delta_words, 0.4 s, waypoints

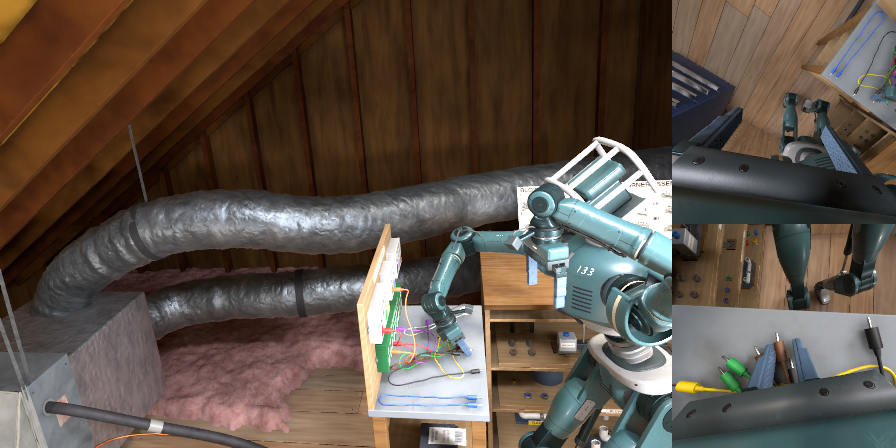R 313 1023 1607, 47 88 3, 8 -1 -100, 25. L 399 590 1133, 0 100 0, -14 0 99, 110. Base. Camera 1038, -4 32 95, 99 11 0

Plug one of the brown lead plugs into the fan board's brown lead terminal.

R right 1 away 4 tipaway 0 close 25 L right 0 B500500500
